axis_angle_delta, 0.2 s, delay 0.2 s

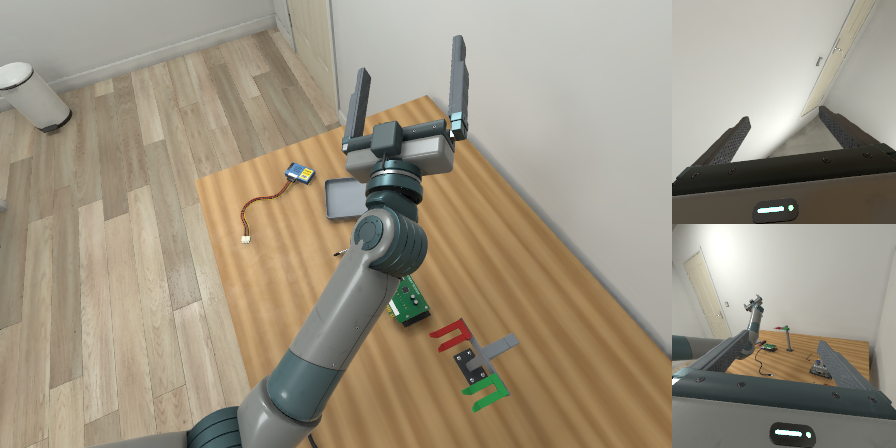R 522 -50 417, 38 92 -7, 88 -38 -28, 128. L 591 878 446, -1 98 22, -90 9 -43, 128. Camera 592 432 748, -16 50 -85, 98 18 -8

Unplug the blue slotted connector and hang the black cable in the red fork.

right position: 0.0 0.0 0.0; rotation: 0.76 -0.65 -0.01 0.1
left position: 5.3 1.6 -2.6; rotation: 0.48 0.88 -0.02 35.1
